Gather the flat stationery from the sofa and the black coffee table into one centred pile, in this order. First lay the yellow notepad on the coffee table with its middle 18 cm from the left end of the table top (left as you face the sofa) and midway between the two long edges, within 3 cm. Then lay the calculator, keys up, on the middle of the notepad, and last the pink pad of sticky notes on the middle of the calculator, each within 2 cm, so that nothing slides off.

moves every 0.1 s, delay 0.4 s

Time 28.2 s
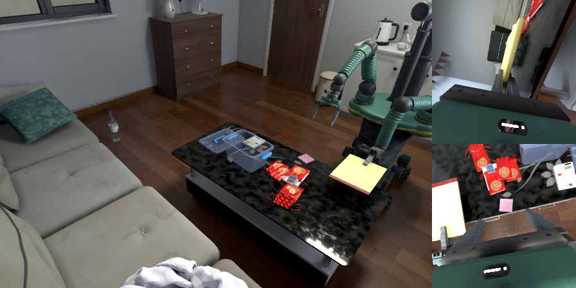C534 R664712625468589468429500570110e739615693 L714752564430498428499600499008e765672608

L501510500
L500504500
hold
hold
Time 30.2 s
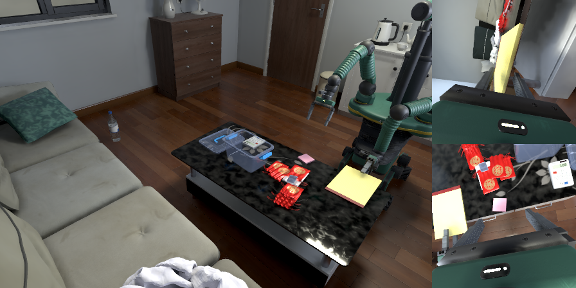C534 R657718635468589468429500571110e736616694 L719771569431518430513598513050e764684607

R473523542 L486482484517500482500
R473524541500501501500 L475491475515500485482
R473524541500502501500 L468498467513500488500
R479518532 L472500473510500492500
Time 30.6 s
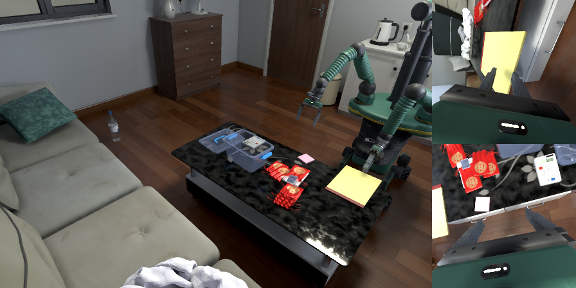C534 R645728652467589468431500572110e726620700 L723763573442556441539583540034e774652606

R490508516 L484499488e495507499
Le506503484
L502499499501500500500e512503476
L502499500e513504475
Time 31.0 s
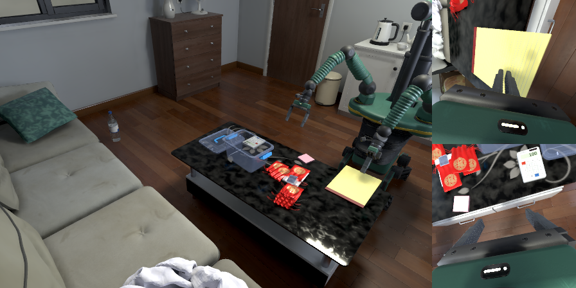C534 R633739669466589469432500573110e715628710 L712761561456577454554564555008e780641608

Le514506474
Le514508473
R499500503 L498500497500500499493e512511475
R490508516 L487502486503500496500e503517481
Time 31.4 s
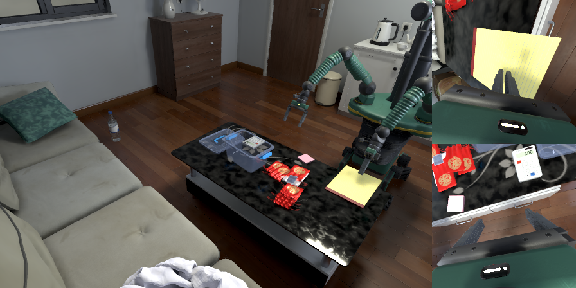C534 R632740671466589469432500573110e713630712 L710761560458579456556561557008e781643604

R480517529499501500500 L476504475507500494500e496528481
R475522538 L473508475507501494500
R474523540500501501500 L479513479505501496500
R474522540500501501500 L487515485503501498500
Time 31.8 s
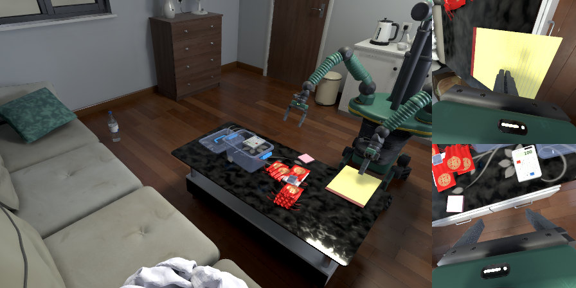C534 R631741672466589469432499573110e713630712 L709761559459580457557560557000e787646593

R475521538500502501500 L493514492
R480516530 L497510497
R488510520 L499505499
R494504510
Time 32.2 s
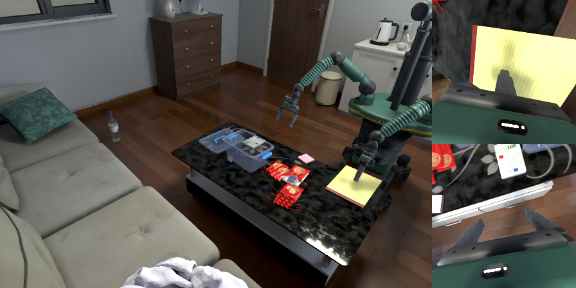C534 R620751688466589469433500574110e705640721 L699766549466587464561550562000e785659586

hold
hold
hold
hold
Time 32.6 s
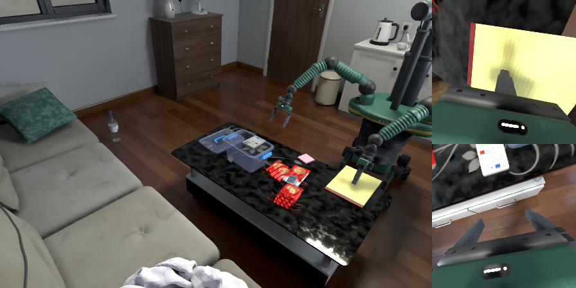C534 R613758700465588469434500575110e700650728 L697769547465587465561549562000e784665584

hold
R500497498
hold
hold
hold
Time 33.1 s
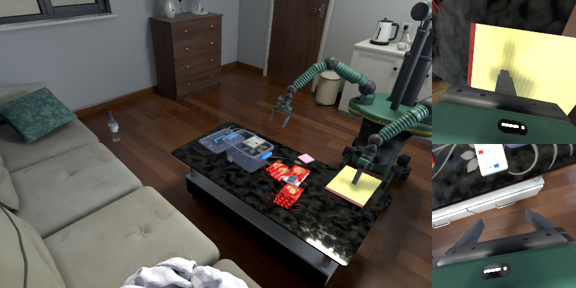C534 R612758700465588469434500575110e699651728 L697769547465587465561550562000e784665584

B502500500
B510500500
B523500500
B536501500
L501505500 B547501500
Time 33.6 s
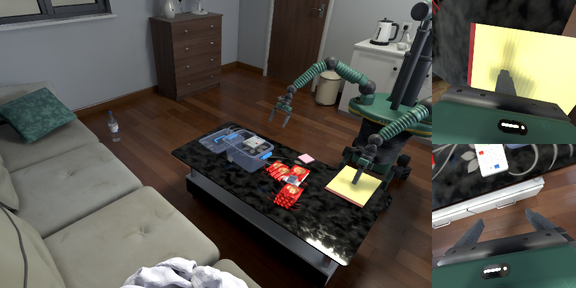C534 R612758699465588469434500575110e699651728 L697769547465587465561550562000e784665584

B555500500
B560500499
B562500499
B560500500
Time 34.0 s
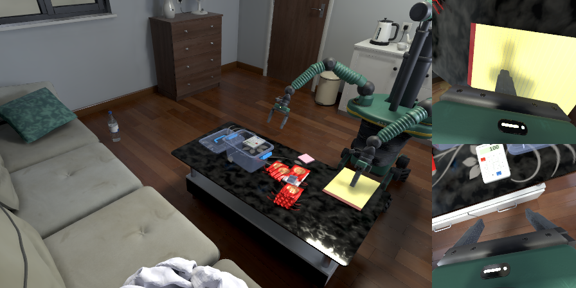C534 R606758693464588469434500575110e693651721 L691769540465587465561550562000e777665578

B554500500
B546500500
R501498500 B536500500
B524500500
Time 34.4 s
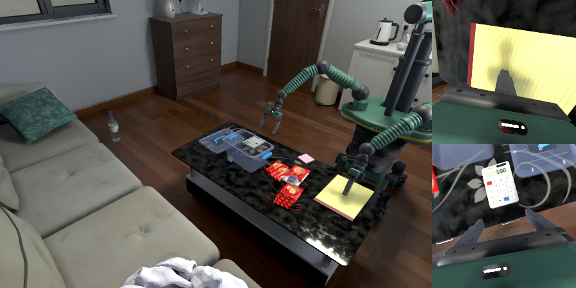C534 R588758675464588469434500575110e675651703 L673769523465587465561550562000e759665560

B511500500
hold
hold
hold
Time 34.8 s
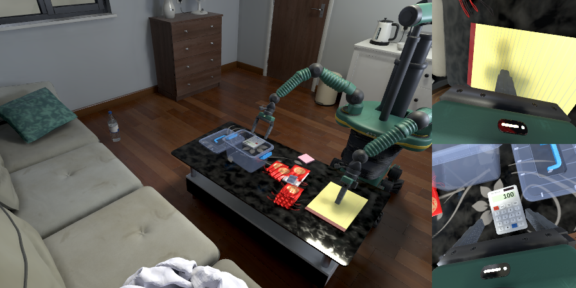C534 R573758660465588469434500575110e661651688 L658769508465587465561549562000e745664545

hold
R497502500 L500493500500500500500
R494505501500499500500 L502486499500500500513
R492508501500498500500 L508475496
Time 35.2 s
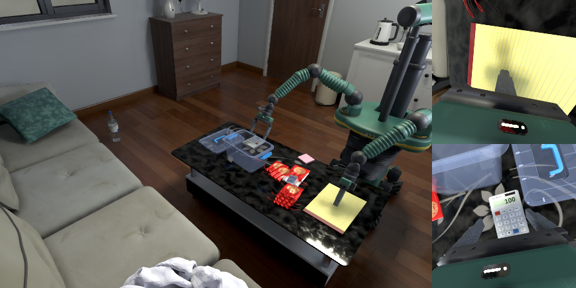C534 R572758658464588469434500575110e659651686 L656769506465587465561550562000e743665543

R491509502500498500500 L519469493500500500526
R493510501 L534470486
R497511501 L548475480500500500540
R500513500 L557478476
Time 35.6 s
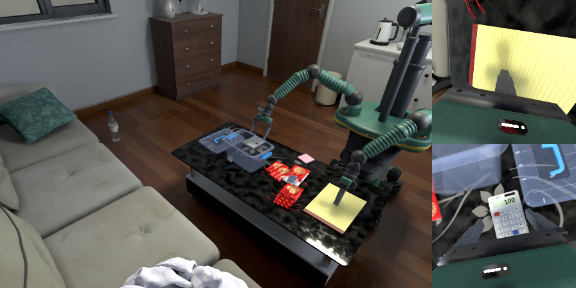C534 R570759658465588469434500575110e658653686 L656767506465587465561550562000e744663543

R501514500 L560480475501500500540
R500511500 L561481474501500500527
R501507500 L562481474500500499519
R501503500 L560481476
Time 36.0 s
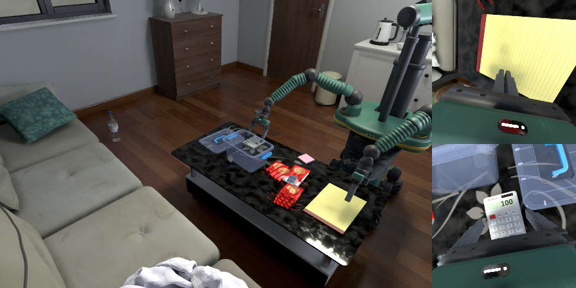C534 R567764658466589468432500573110e655659686 L666757501465587465561550562005e755650540

L555483478
L543487482
L528491488
L514495494
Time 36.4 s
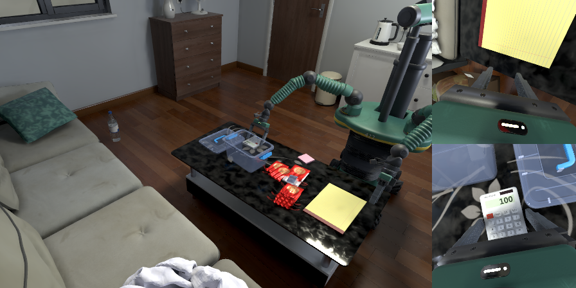C534 R567770658466588468432500573110e653663687 L694747489465587464561550562060e775639538

hold
hold
hold
hold
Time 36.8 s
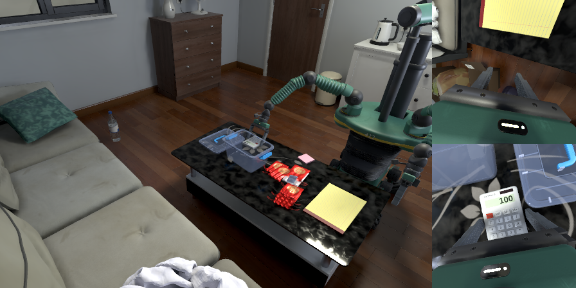C534 R567770658466588468432500574110e653663687 L712742482465587465561550561060e790636539

L501499500
R500497501
hold
L501499499
hold
L501499500
R501498500500499500482
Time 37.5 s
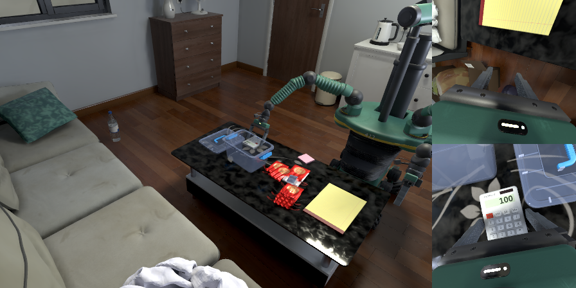C534 R567770658466588469432500574110e653663687 L714742482465587465561550562060e791636538

hold
hold
hold
hold
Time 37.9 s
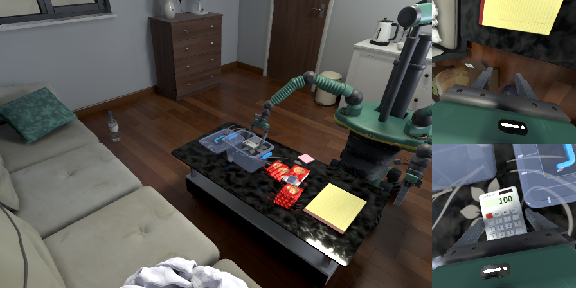C534 R567770659466588469432500574110e653663687 L714742481465587465561549562060e791636538

Re501504508
R501498500500500500490e503507515
Re503509517
Re504510518
Re504512518
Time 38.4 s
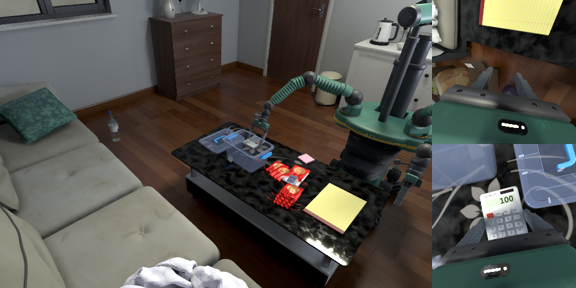C534 R567770659466589468432500573099e653663687 L714742481465587465561550562060e791636538

Re504513517
Re504515517
Re504517517
Re505519517
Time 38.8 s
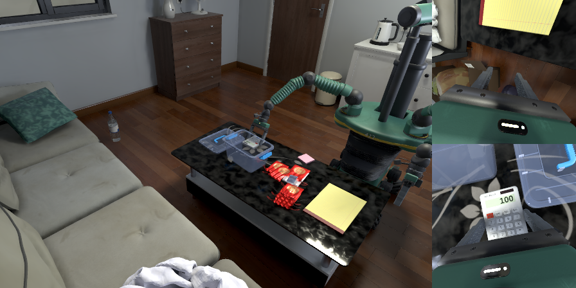C534 R567770659466589469432500573099e654667693 L714742481465587465561550562060e791636538

Re504519514
R501493500499500501500
R502486500e503499506
R509475501e508484508
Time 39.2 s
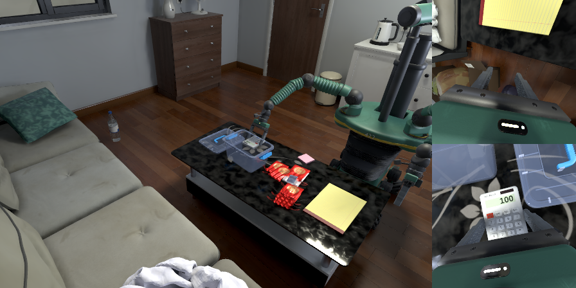C534 R567770659466589469432500573099e656672701 L714742481465587465561549562060e791636538

R519469499e513472510
R532470493e518463510
R543476483e518460505
R549485470e515459495
